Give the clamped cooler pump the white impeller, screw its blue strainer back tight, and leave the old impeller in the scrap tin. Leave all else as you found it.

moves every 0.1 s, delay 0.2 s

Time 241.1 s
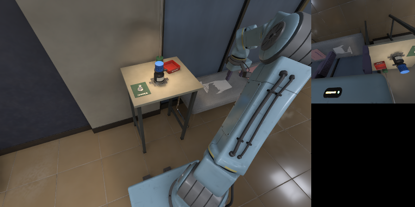C548 R590618394500600500407500464072e572538320

hold
B504500500
B514500500
B528500500
B541500500
B552501500
B556501499
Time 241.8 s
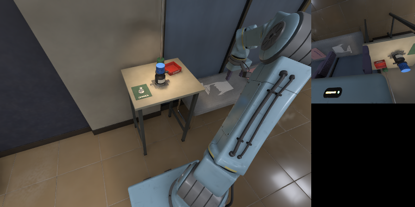C548 R590618394500600500407500464072e572538320

B559500499
B556500500
B552501500
B544501500
B531500500
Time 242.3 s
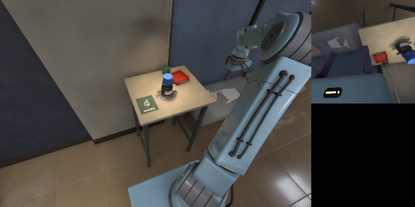C548 R590618393500600500407500464072e572538320

hold
hold
hold
hold
hold
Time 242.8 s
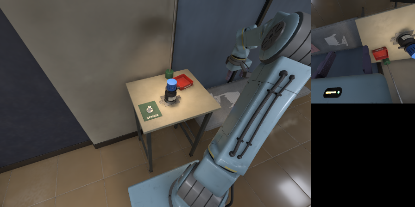C548 R590618394500600500407500464072e572538320

hold
hold
R488502503500515500500
R475504505500532500500
R470505506500541500500
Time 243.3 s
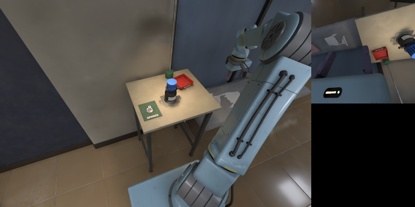C548 R588619394500600500404500472072e571538320

R474505505500544500500
R475505506500547500500
R475504506500548500500
R477504505500548500500
R479504504500548500500e484499505
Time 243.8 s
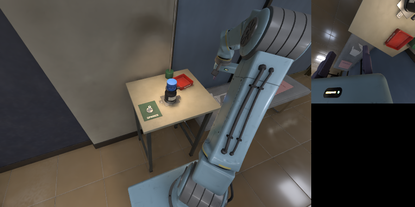C548 R574621397500600500415500553072e559536324

R479504504500549500500
R480504504500549500500
R479504505500549500500
R480504504500548500500
R480504504500549500500
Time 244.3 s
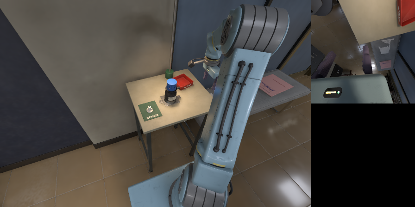C548 R563623399500600500480500598072e551535327

R480504504500549500500
R480504505501549500500
R479504505501550500500e482502504
R477504504500550501500
R477504504500550501500
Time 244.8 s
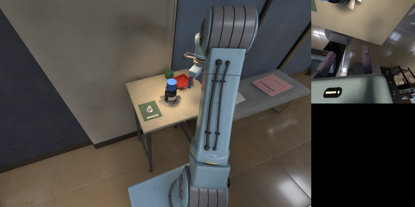C548 R552625401501600500567499574072e540536330

R475505505500550500500
R474506506500550500500
R474507505500546500500
R474508505500541500500e467508506
R477508505500532499500e462511506
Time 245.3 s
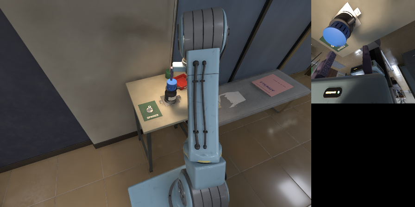C548 R538628404500600499598500482072e524539334

R486505503501518499500e473508503
R495502500501506500500e490503500
R501500500
hold
R500501500
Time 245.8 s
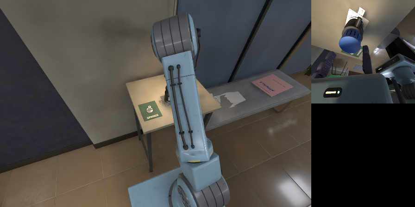C548 R531631405500600500588500453072e513542335

R499509500e494505504
R498517501e488510508
R497523502e485514511
R498524501500500500494e485515511
R497520501e488513509
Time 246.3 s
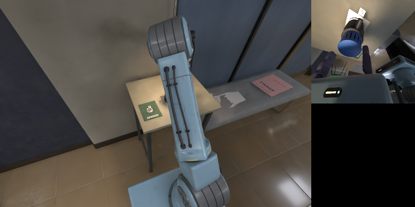C548 R530637405500600500588500453072e509546338

R497514501500500500460e491509506
R499508501500500500460
R500502500500500500460
R500501500500500500490
R501501501500498500490
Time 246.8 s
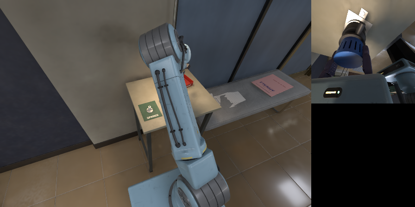C548 R529643406500600500588500453056e505550341

R502501503500486500490e498504503
R502501507500471500500
R502501511500457500500
R501501513500447500500
R498501514500443500500
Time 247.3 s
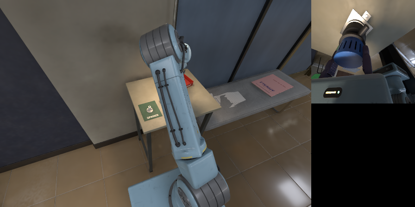C548 R530643409500600500599500490055e508551343

R496501513500442500500
R493501512500442500500
R491501510500443499500
R489501508500442500500
R488501506500441500500
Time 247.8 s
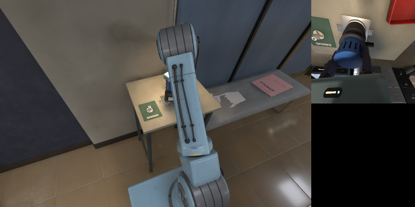C548 R528643414500600500567500574055e516550345

R487501503500442499500
R487501500500442499500
R488501497500443500500
R489501495500442500500e517496499
R491501492500443500500e517496498
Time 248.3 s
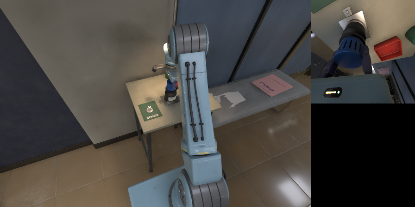C548 R520643415500600500456500590055e525550346

R492501490500442500500e516495496
R495501489500442500500e517495496
R497501488500442500500e518495495
R501501488500442500500
R503501488500442500500
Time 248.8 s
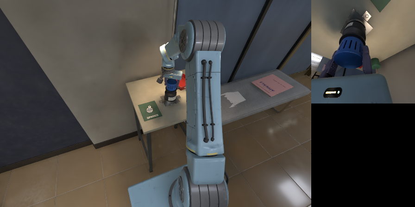C548 R516643409500600500400500506055e534547344

R506501489500442500500
R508500490500442500500
R510500493500444500500
R512500495500444500500
R513500497501445500500
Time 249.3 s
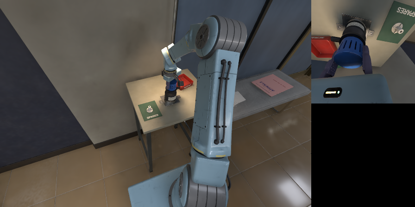C548 R520643403500600499447499416055e544545341

R513500500500445500500
R513500502500446500500e525507502
R512500505500448500500e525509503
R511500507500449500500
R509500509500449500500
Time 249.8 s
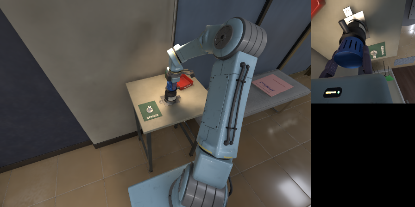C548 R526643403500600500543499410055e557548341

R507500509500453500500e520513506
R505500509500460500500e518513506
R503500507500472500500
R501500504500486500500
hold
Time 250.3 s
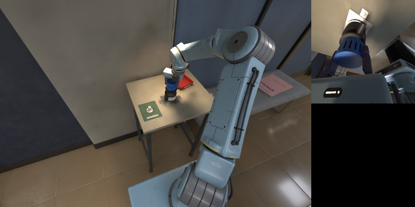C548 R530643407500600500594499466055e565553344

hold
R500500501500500500516
hold
hold
hold
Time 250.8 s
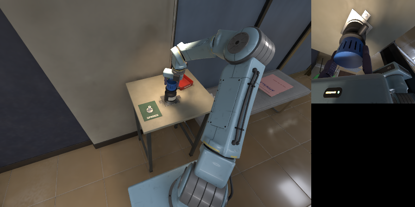C548 R530643407500600500595499469068e566554344

R500501499
R503501498500503500500
R504501496500509500500
R501500493500521500500
R496500491500532500500e486488493
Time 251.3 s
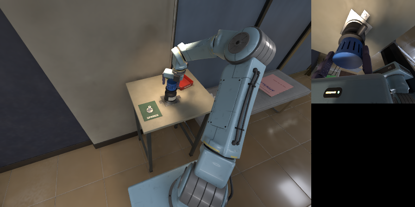C548 R531643406500600500593500463072e566553343

R491500490500542500500e470481492
R488500490500549500500e465481492
R486499492500552500500
R487500495500552500500
R485500498500553500500
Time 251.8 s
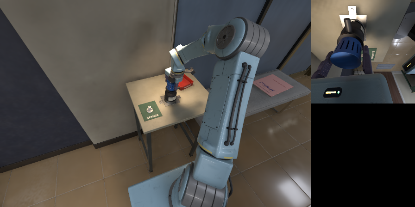C548 R526643401500600500539500408072e553545340

R483500500500554500500
R484500504500554500500
R485500507500554500500
R487500510500554499500
R490500513500554499500
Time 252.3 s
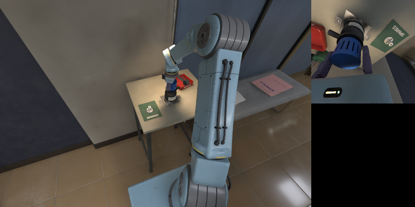C548 R518643402499600500442499418072e540544340

R492500515500554500500
R495500516500554500500
R499500516500554500500
R502500516500554500500
R506500515500554500500
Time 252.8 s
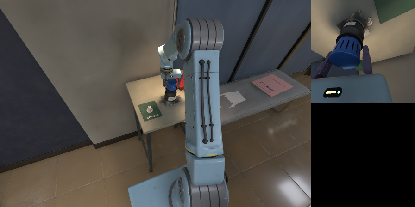C548 R514643410500600500400500507072e528547343

R508501514500554500500e490508507
R511500512501554500500
R514500510500554500500
R515500507500554500500
R516501504500554500500
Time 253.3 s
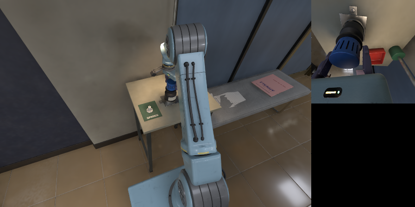C548 R519643417500600500454500589072e521551347

R516500499500554500500
R516500497500555500500
R515500494501554500500
R514500491501554500500
R512500487500554500500
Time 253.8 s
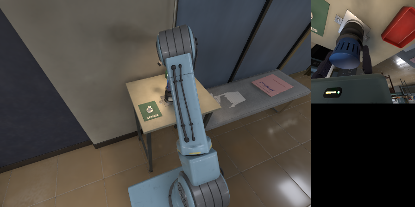C548 R528643417500600500552500586072e515553347

R509500486500553500500
R505500485500555500500
R502500484500552500500
R500500485500548500500e481501493
R498500489500539500494e484502494
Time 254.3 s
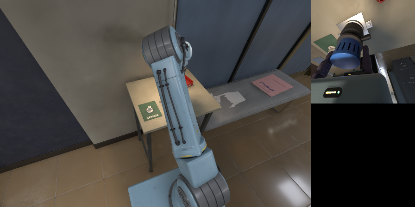C548 R532643410500600500599500510072e507553344

R495500493500528500500e486503496
R493500497500517500500
hold
hold
R500501500500500500500
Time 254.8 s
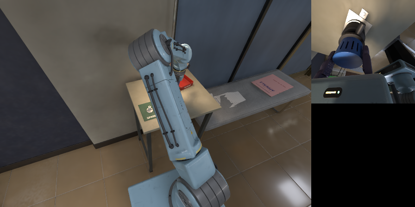C548 R530643406500600500590500456066e498554342

hold
hold
R500500500500500500460
R500500500500500500460
R500500500500500500460
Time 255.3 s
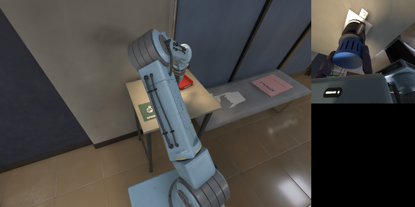C548 R530643406500600500590500456064e498555342

R501500500500500499460
R501500500500500500490
R501500502500491500490
R502500505500478499490
R502500509500463500500
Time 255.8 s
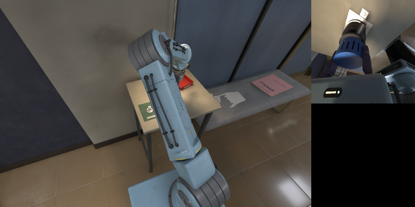C548 R530643406500600500592500460055e499554342

R501500512500451500500
R499500514500445499500
R496500513500444499500
R494500512500444500500
R492500511500445500500
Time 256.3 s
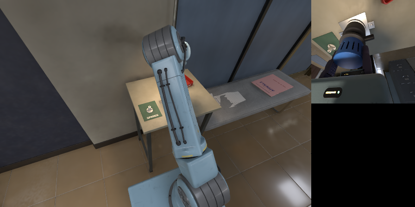C548 R529643412500600500588500547055e509552345

R490499509500444500500
R488499506500444500500
R487499504500444500500
R487499501500445500500
R487499498500443500500
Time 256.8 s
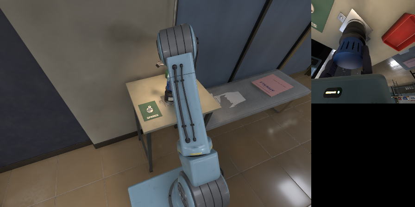C548 R523643416500600500503500600055e518551346

R488499496500443500500
R489499493500443500500
R491499491500444500500
R494499490500444500500e519494495
R496499489500443500500e521494495
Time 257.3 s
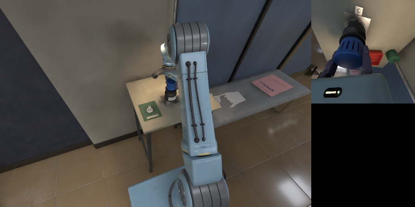C548 R517643413500600500414500552055e525548344

R499499488500443500500
R502499488500444500500
R504499489500442500500
R507499490500443500500
R509499492500443500500
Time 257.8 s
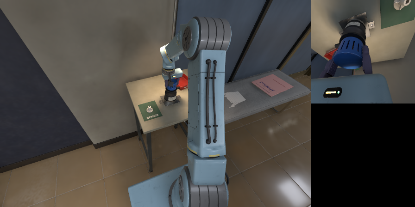C548 R517642406500600500413500450055e535545342

R511499494500443500500
R512499497500445499500
R512499499500446499500
R512499502500447500500
R512499504500447500500
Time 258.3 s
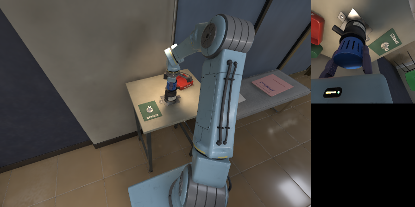C548 R523642402500600500499500400055e547544340

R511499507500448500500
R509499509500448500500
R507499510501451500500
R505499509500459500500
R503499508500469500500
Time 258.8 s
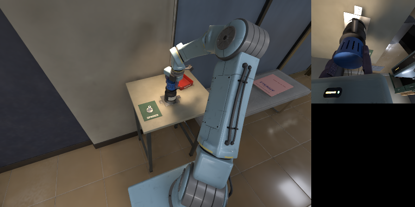C548 R528642405500600499577500436055e556548341

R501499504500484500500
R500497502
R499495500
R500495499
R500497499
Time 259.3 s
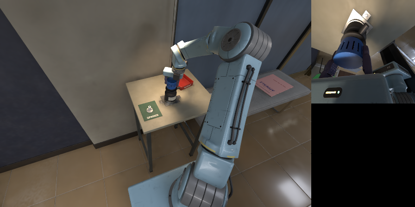C548 R530640407500600500595500469056e560550342

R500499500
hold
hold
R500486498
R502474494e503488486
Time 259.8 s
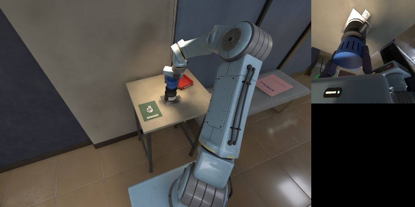C548 R530640407500600500595500468056e560550342

R508475479
R514488465
R515507460
R514525463
R511538471
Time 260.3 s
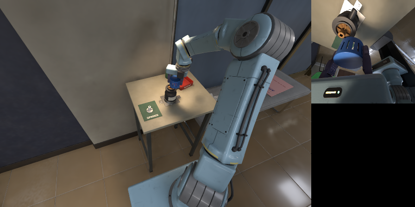C548 R535633394501600500595500469055e563540330

R508544478
R506549485
R504550490
R501544494
R500535497
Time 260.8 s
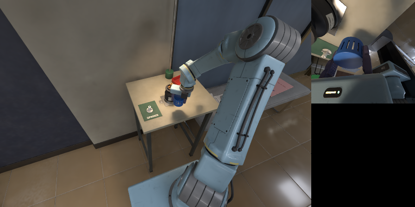C548 R539654384500600499595499468055e566543332

R500525499
R500516500
R500507500
hold
R501502500500500500500
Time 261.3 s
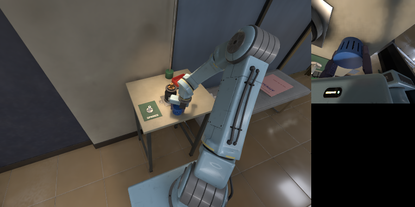C548 R539669383500600500595500469055e566552342

hold
hold
R500502500500500500516
hold
hold
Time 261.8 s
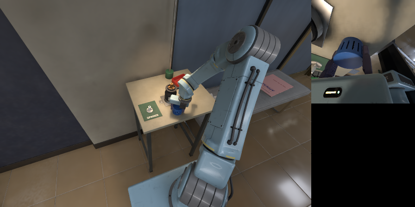C548 R539669382500600500595500469056e566552342

hold
R501498500
R503492500
R505483499
R503472500500501500500
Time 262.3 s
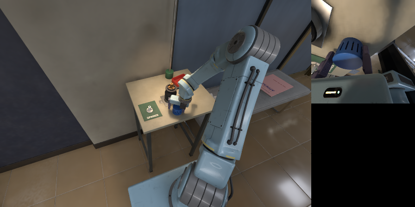C548 R540668382500600500595500469072e566551341

R500462502500503500464
R496458509500505500500
R492458516500507500500
R487462524499509500500
R484466529499509500500
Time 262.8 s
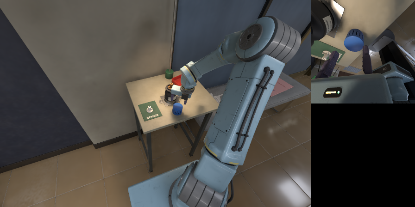C548 R539648386500600500592500462050e565542331

R481471534500509500500
R480477536500509499500
R481487533500507499500
R485496527500504500500
R492499516
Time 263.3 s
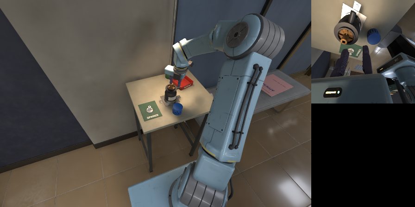C548 R529634403500600500585499448036e558544337

hold
hold
hold
R498510500500500500496
R497519500500500500491
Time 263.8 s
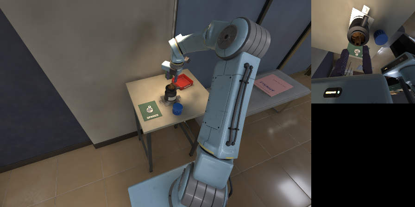C548 R526634407500600500584500446036e556547340

R497521501
R498516501501500500496
R498512501
R498508501500500500500
R499504501
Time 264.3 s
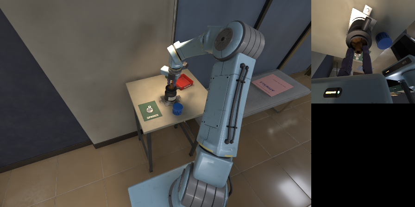C548 R525643408500600500584500446023e556550344

hold
R500500500
R500500500500500500477
hold
hold
hold
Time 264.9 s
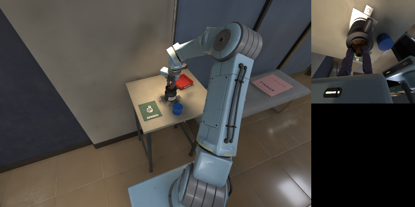C548 R525644408500600500584500446019e556551345

hold
hold
R500499500
R500491500
R500481500
